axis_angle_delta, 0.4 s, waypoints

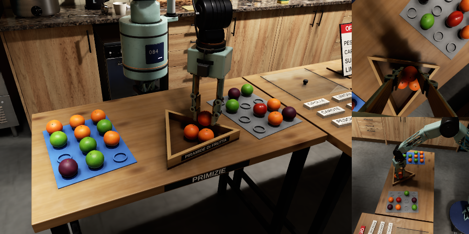R 922 -247 86, 0 1 -100, 87 50 1, 51. Base. Camera 1545 -789 591, -70 47 -53, 55 84 2

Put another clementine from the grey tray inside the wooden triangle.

position: 0.0 -0.4 -1.2; rotation: -0.97 -0.25 0.06 0.8; gripper: 4.8
base: 0.0 0.0 0.0
